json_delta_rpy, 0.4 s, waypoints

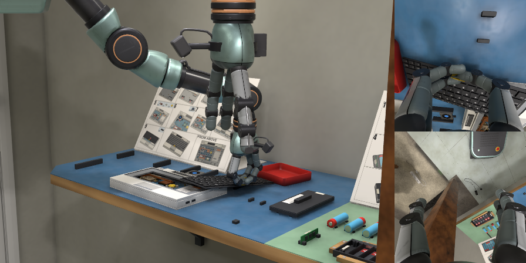R 365 -368 304, 0 0 -100, 0 100 0, 126, tips 0 -75 146, 12 74 147, -12 74 147. L 575 256 25, 2 7 -100, -82 -57 -6, 0, tips 0 5 127, 12 0 127, -12 -4 130. Base. Camera 150 -1132 467, 21 96 -20, 98 -21 0

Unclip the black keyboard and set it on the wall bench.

{"right": {"position": {"x": 0.1, "y": -0.2, "z": -0.2}, "rotation": {"roll": -0.1, "pitch": -0.1, "yaw": 0.0}}, "left": {"position": {"x": -0.8, "y": -0.4, "z": -0.3}, "rotation": {"roll": -0.1, "pitch": 0.0, "yaw": 0.0}, "grip": 0.11, "thumb": {"thumb_x": 0.0, "thumb_y": 15.5, "thumb_z": 1.2}, "index": {"index_x": 0.0, "index_y": -18.8, "index_z": 3.5}, "middle": {"middle_x": 0.0, "middle_y": -10.1, "middle_z": 0.3}}, "base": {"forward": 0.0, "left": -0.1, "turn_left": 0.0}}
